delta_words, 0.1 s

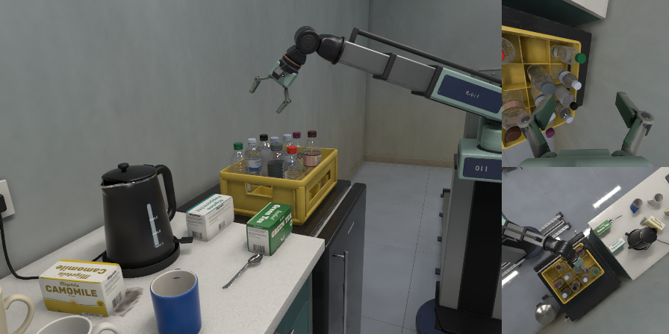R 36 146 1167, -57 79 21, -76 -61 22, 96. Base. Camera 455, -2 30 96, 100 6 0

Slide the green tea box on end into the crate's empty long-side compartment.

R right 2 down 13 near 30 tipnear 17 cw 15 tipleft 3
